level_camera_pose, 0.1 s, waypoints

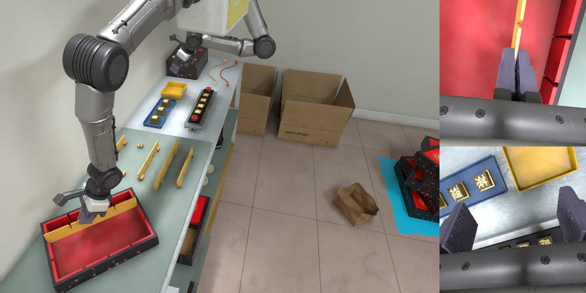R -170 642 1340, -43 89 14, 41 5 91, 94. L -367 745 511, -43 86 -28, -54 0 84, 2. Camera 835, 3 65 76, 100 -5 0
R458660585457589514541505591094 L408686378457586472446500584002

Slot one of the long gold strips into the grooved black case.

R458660585457589515541505591094 L408692378457586473446500584000
